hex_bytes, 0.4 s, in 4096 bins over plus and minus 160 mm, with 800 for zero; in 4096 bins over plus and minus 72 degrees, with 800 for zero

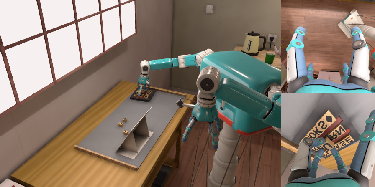R 1 974 1774, -8 99 13, -94 -12 32, 22, tips 0 -19 123, 99 0 106, 0 17 123, -23 0 123. L 207 581 730, 0 100 0, -39 0 92, 126, tips 0 73 123, 73 0 123, 0 -73 123, -73 0 123. Base. Camera 1043, -1 49 87, 100 2 0

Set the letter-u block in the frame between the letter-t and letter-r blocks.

7D9808809802801822F07800800800800800800800800800800800800800800800800800800000800800800800800800800800800800800800800800800
